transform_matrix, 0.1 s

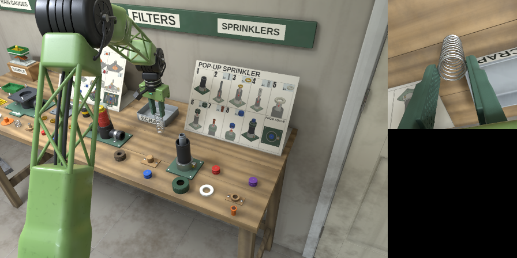R 818 262 106, 0 0 -100, 0 100 0, 33. Base. Camera 23 -414 799, 67 43 -60, 50 -86 -6
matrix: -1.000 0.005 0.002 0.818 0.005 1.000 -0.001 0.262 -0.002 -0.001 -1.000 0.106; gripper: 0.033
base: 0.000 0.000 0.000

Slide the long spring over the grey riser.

matrix: -1.000 0.005 0.002 0.807 0.005 1.000 0.000 0.243 -0.002 0.000 -1.000 0.146; gripper: 0.029
